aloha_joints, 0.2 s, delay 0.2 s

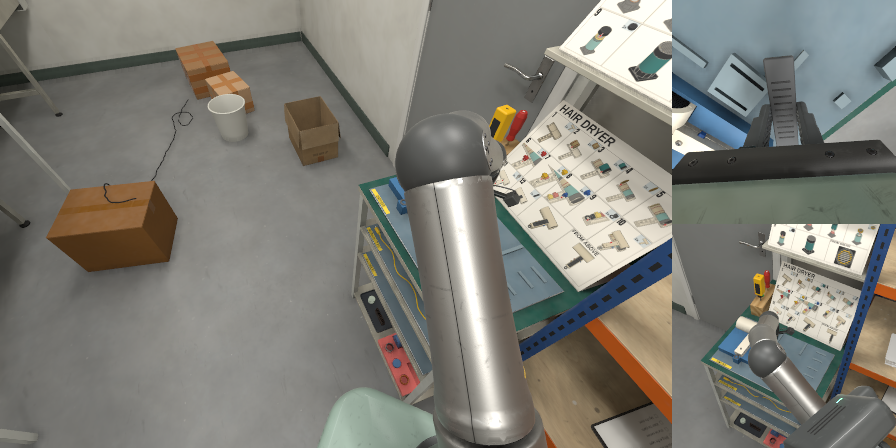R joints -39 49 -44 95 -139 -53 70, 585 87 905, -1 0 -100, -100 1 1, 29. Torso joints 542. Camera 2 179 1547, 58 24 -78, 38 -93 0
[-0.686, 0.855, -0.771, 1.662, -2.434, -0.932, 1.225, 0.26, 0.542]

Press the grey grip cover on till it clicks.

[-0.598, 0.972, -0.686, 1.304, -2.509, -1.078, 0.954, 0.00, 0.540]
